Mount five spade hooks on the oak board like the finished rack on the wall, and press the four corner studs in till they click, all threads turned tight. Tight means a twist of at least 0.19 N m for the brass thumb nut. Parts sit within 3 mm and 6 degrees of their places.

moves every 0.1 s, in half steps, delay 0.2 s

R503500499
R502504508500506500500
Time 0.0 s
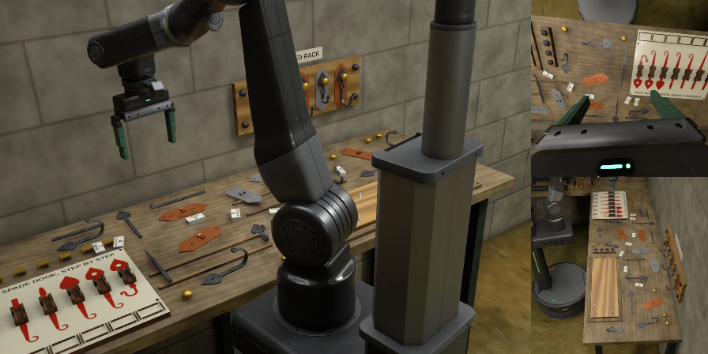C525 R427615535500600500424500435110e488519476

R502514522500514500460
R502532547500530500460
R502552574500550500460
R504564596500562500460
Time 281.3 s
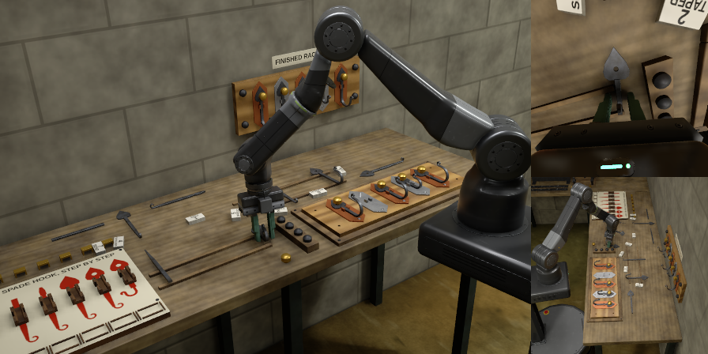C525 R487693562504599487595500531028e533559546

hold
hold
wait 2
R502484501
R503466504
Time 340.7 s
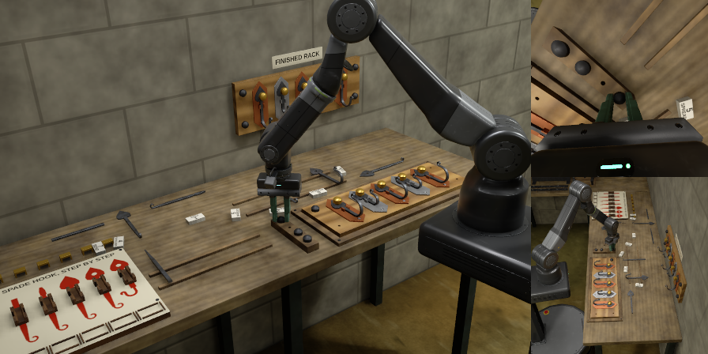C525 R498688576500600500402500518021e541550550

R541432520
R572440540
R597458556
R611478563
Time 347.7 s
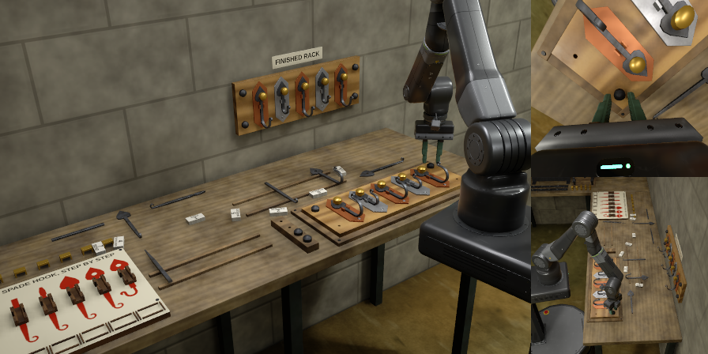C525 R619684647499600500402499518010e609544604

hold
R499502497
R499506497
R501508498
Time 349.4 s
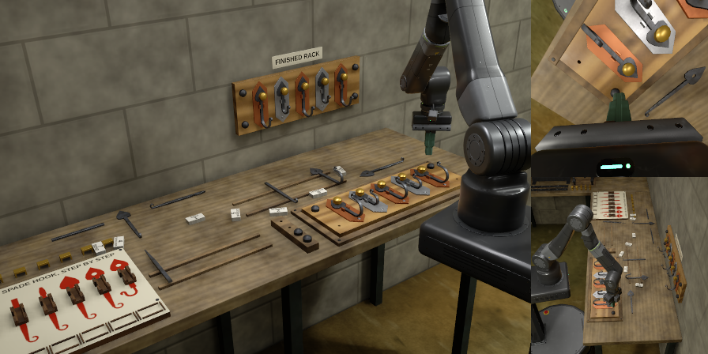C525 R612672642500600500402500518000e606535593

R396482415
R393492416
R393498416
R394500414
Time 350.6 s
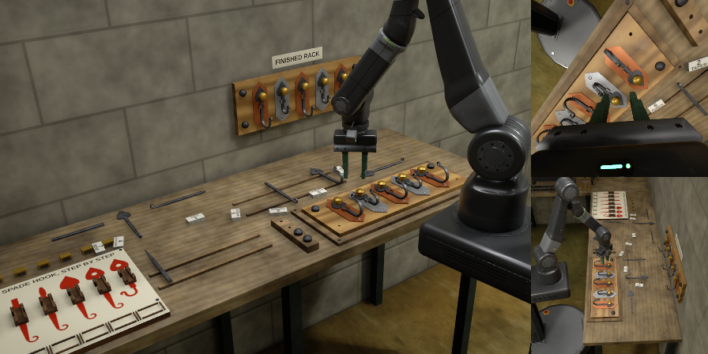C525 R544667588500600500402500519036e575527554

R393504416
R395512417
R397522421
R417538436
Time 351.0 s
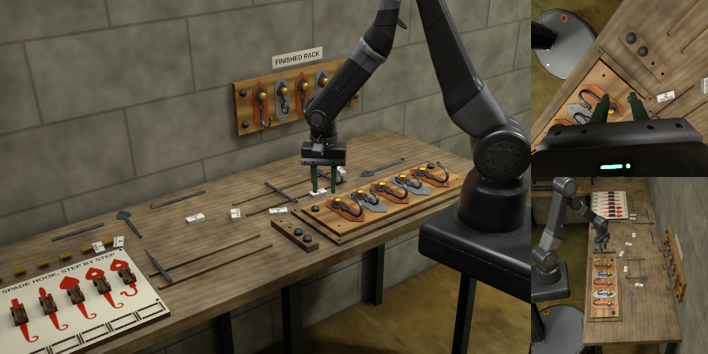C525 R522668569500600500402500519036e564531544

R443550455
R471546477
R490534492
R500516500
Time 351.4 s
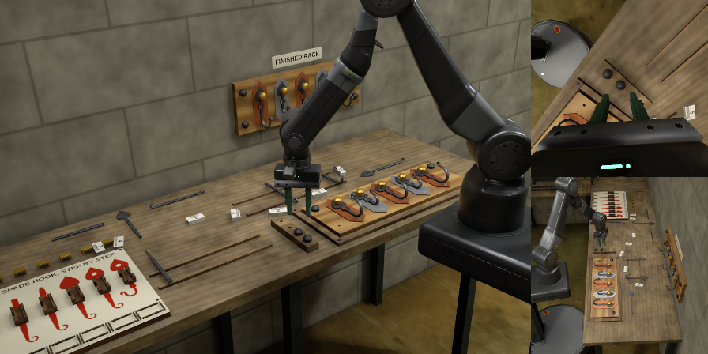C525 R508677559500600500402500519036e552539538

hold
hold
hold
hold
R504500502
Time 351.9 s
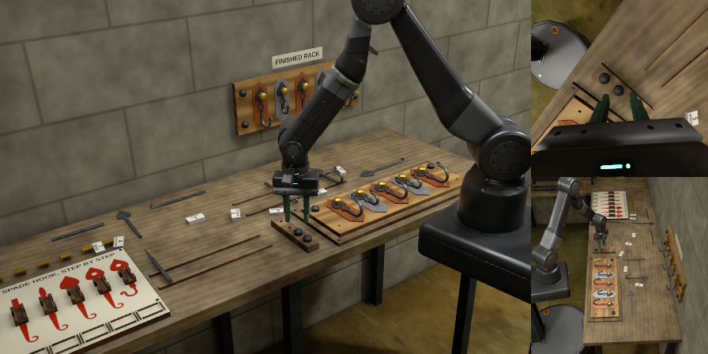C525 R508679559500600500402500519036e550540539

hold
hold
R504498502
hold
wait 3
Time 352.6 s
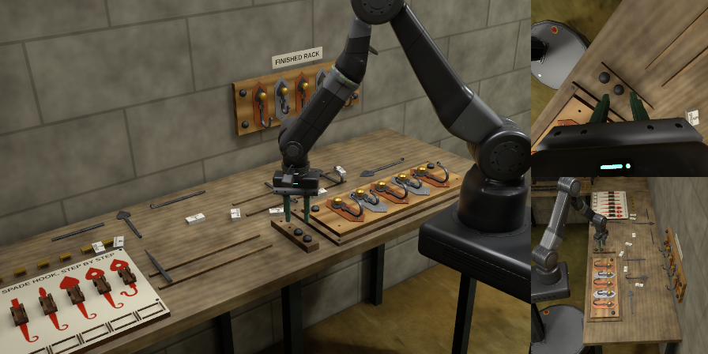C525 R508679559500600500402500519036e550540539

hold
R503506499
R504514497
R504524497
R504528497
R503528499
R503520499
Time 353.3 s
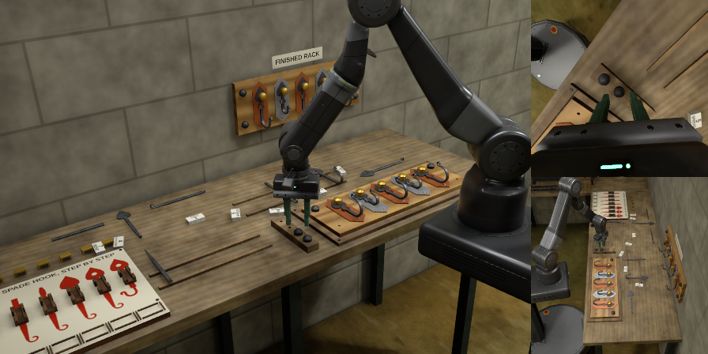C525 R508683559500600500402500519036e547543539

R502514501
R502508501
hold
hold
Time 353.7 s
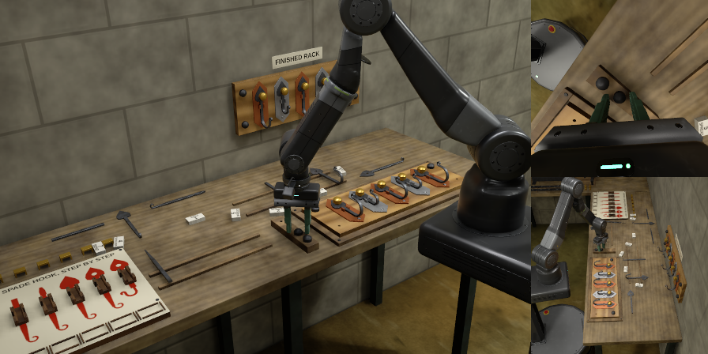C525 R508688559500600500402500519036e544546539

R503498499502500501464
hold
hold
hold
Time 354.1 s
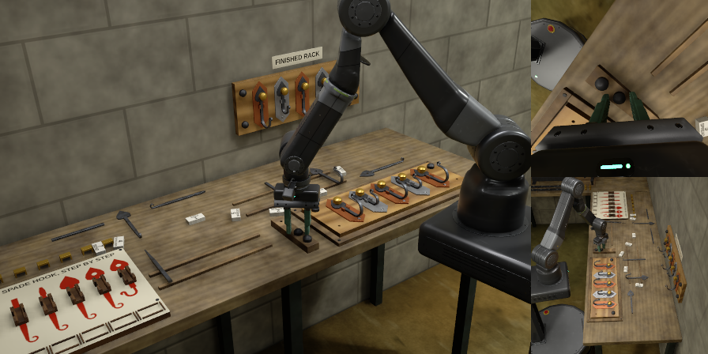C525 R508688559500600500402499519036e544546539

hold
hold
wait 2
R503482499
R504462500
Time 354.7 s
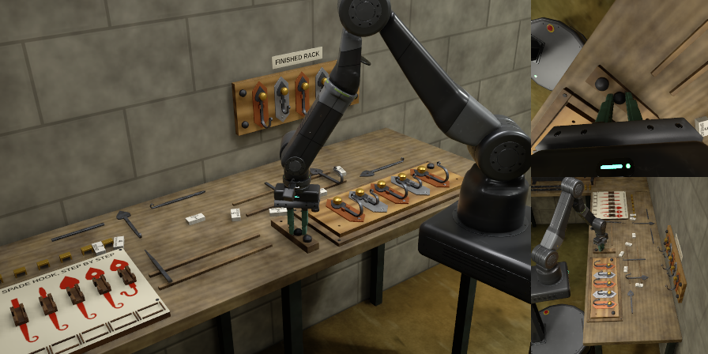C525 R508688559499600500402499519021e544546539

R508434502
R518412508
R541400520
R568404535
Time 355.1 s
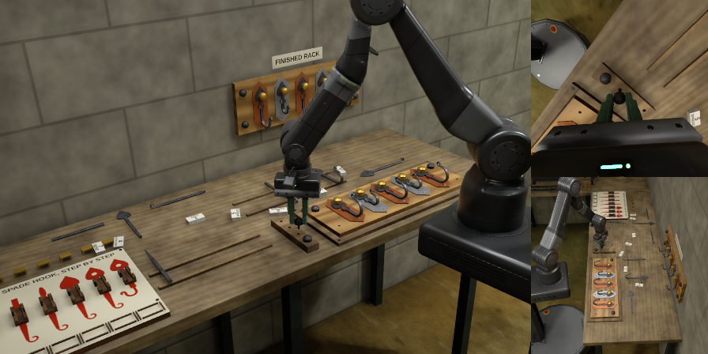C525 R510675560499600500402499519021e554537539

R593426547
R609452555
R618476560
R618490563
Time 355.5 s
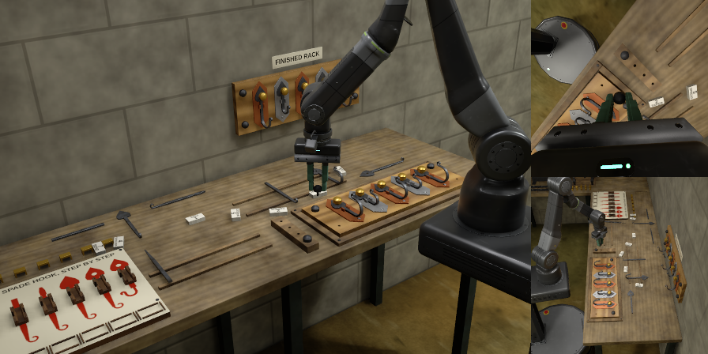C525 R528659569499600500402499519021e575525542

R620498564
R620500564
R621500562
R621502562501498498500
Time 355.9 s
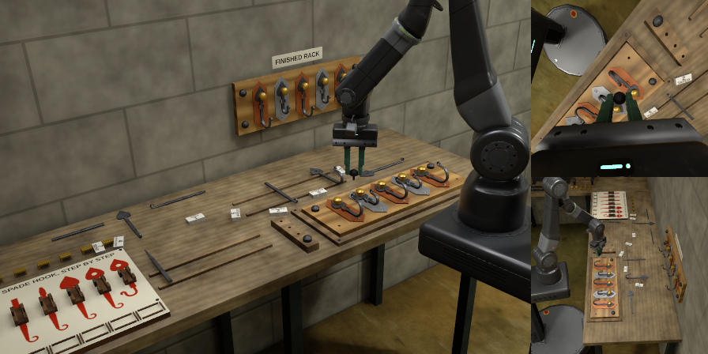C525 R554658583499600500402499519021e589521547

R621502562
R620502564
R620500564
R620502564
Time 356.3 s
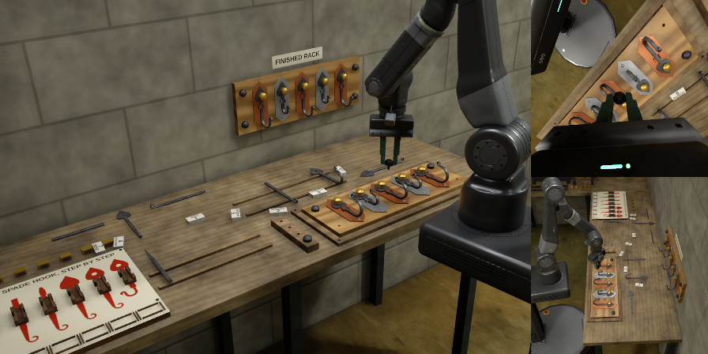C525 R579658596499600500402499518021e599519553

R622502565
R622504565
R620512564
R617524562
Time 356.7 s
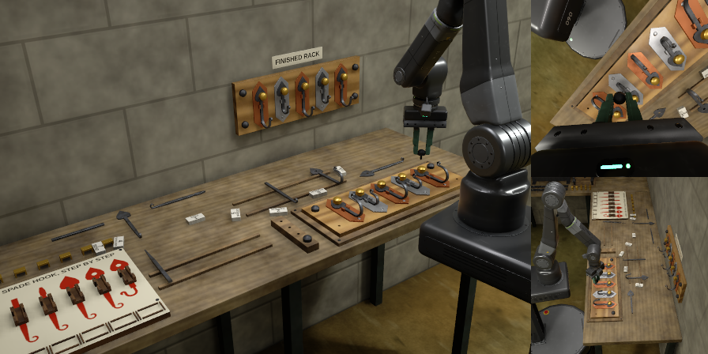C525 R605658610498600500402499518021e607520562

R607546559
R593568551
R565582536
R535582519
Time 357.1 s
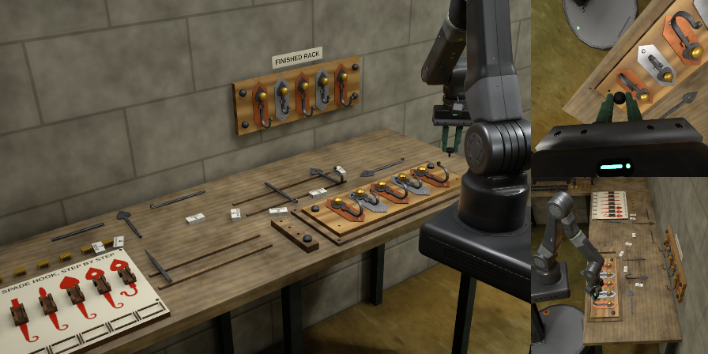C525 R628667622499600500402499518021e616527581

R514564508
R504540502
R501518498
hold
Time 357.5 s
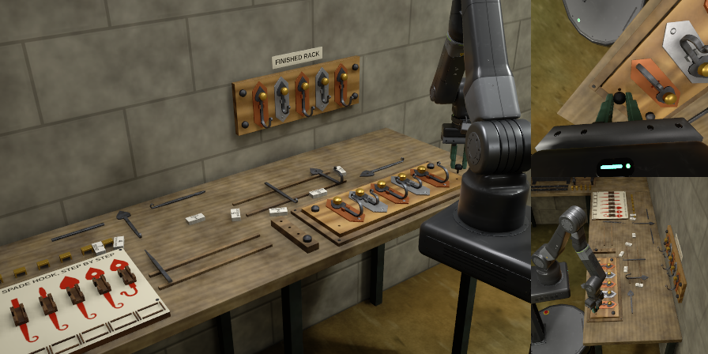C525 R633681625499600500402499518021e618536596

hold
R498498499
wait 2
R497498496
hold
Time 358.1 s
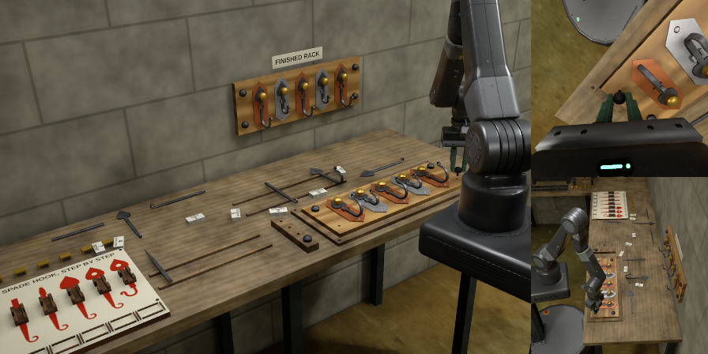C525 R633682625499600500402499518021e618536596

hold
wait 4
R498500499
R498504499
R499506497
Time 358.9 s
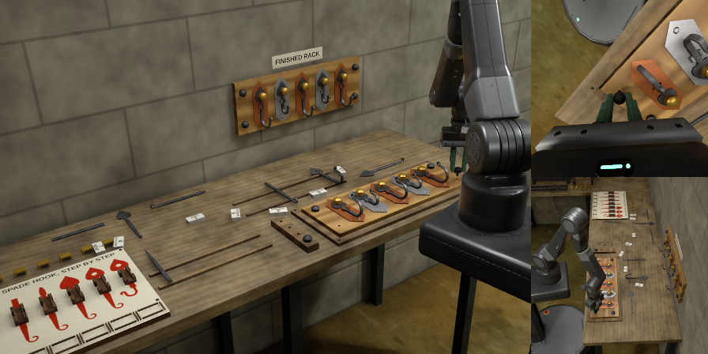C525 R632682625499600500402499518021e617536596

R499508497
R499508497
R499508497
R499508497
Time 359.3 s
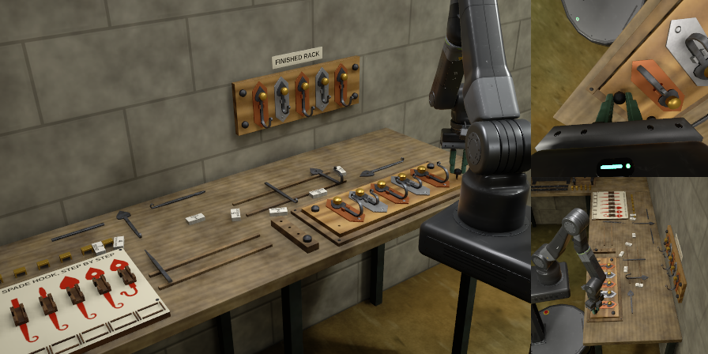C525 R632684625499600500402499518021e617538598

R498508499
R498508499
R499508497
R499508497
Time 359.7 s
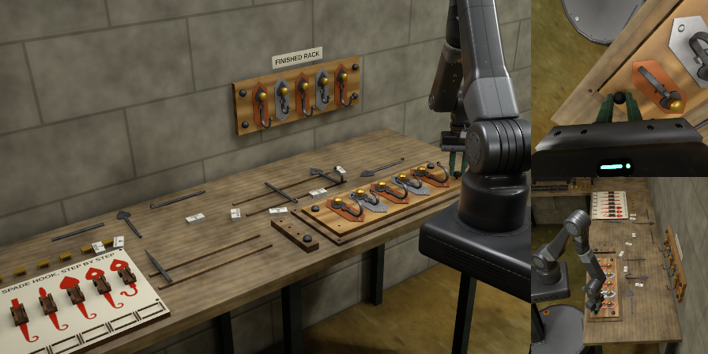C525 R632686625500600500402500518021e617539600

R499508497
R498506499
R498502499
hold
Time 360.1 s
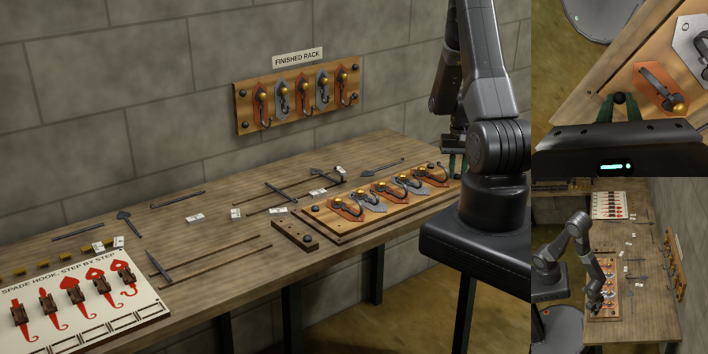C525 R632688625500600500402500518021e617541602

hold
R499500497500500500510
R499500497500500500508
hold
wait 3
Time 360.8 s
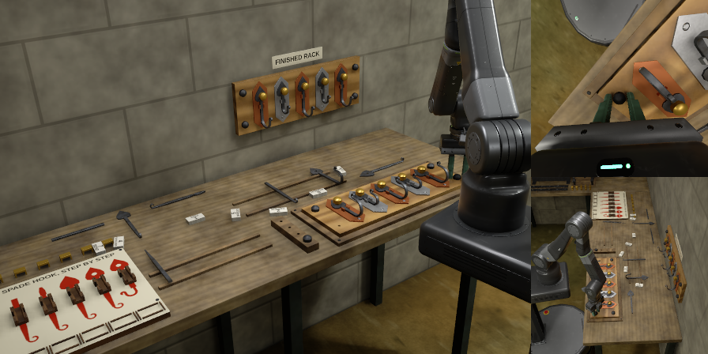C525 R632688625500600500402500518029e617541602

R500494500
R500486500
R501480498
R500480496
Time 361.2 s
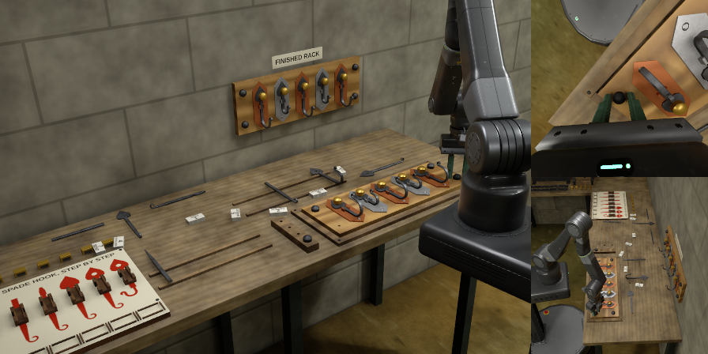C525 R632687625500600500402500518029e617540601

R499486497
hold
hold
R501500498500500500471
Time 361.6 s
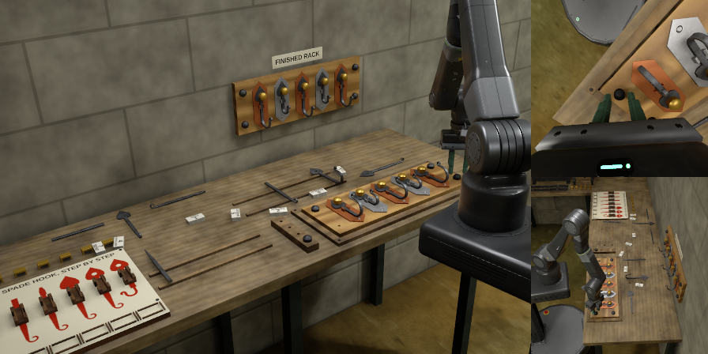C525 R632684625500600500402500518029e617538598

hold
R499498497
hold
hold
hold
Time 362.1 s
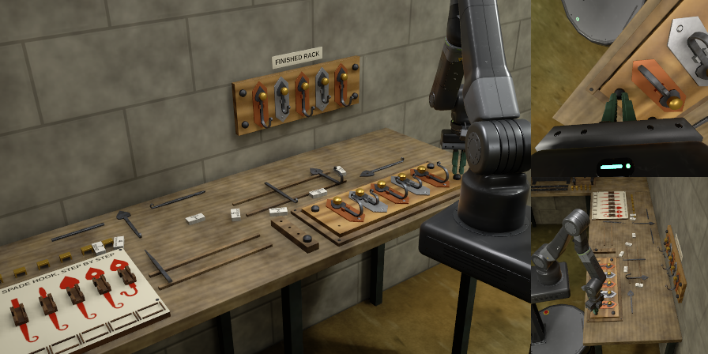C525 R633684625499600500402500518000e617538598

hold
R499504497
R499508497
R500510500
R500510500
R498514499
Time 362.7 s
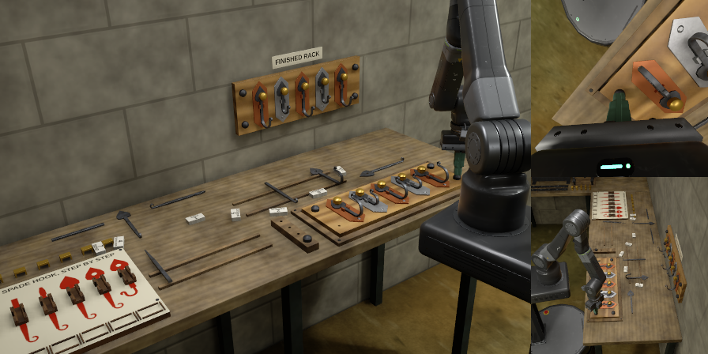C525 R633685625500600500402500518000e617538599

R498518499
hold
hold
R500502500
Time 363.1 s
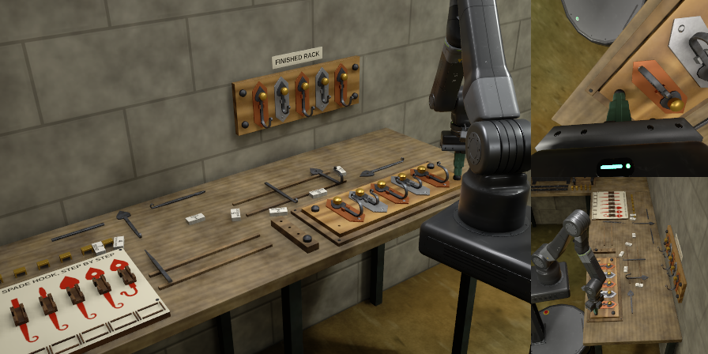C525 R633685625500600500402500518000e617539599

R498484499
R492450493
R479420484500500500536
R453412470
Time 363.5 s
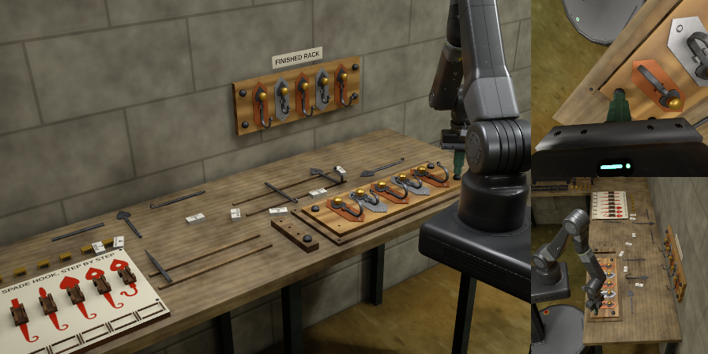C525 R632680625500600500402500518000e617535595

R428422453
R407444440
R397466434
R391484433
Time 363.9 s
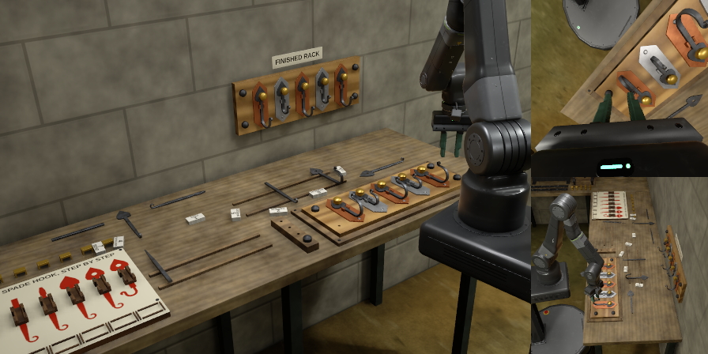C525 R618664616500600500402500518036e610524573

R389494432
R390500430
R390502430
R390500430
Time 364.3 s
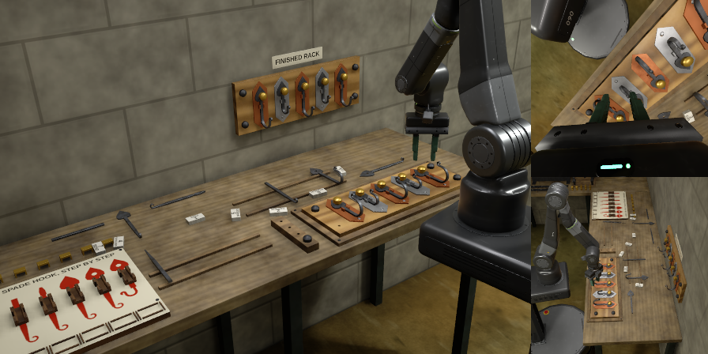C525 R594662601500600500402500518036e601520560

R389500432
R389500432
R389502432
R387502431
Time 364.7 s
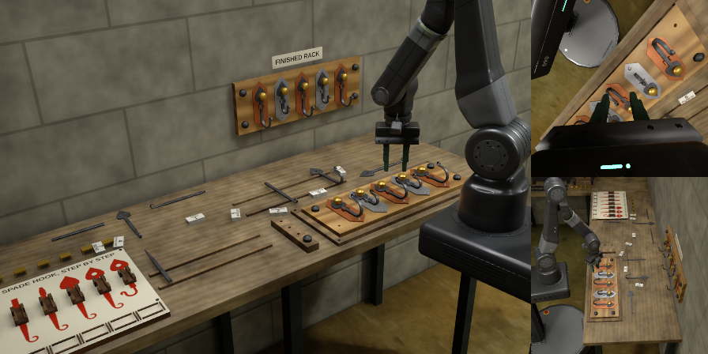C525 R571662586500600500402500518036e592520551

R387500431499502502500
R389500432
R389502432499500502500
R389506432
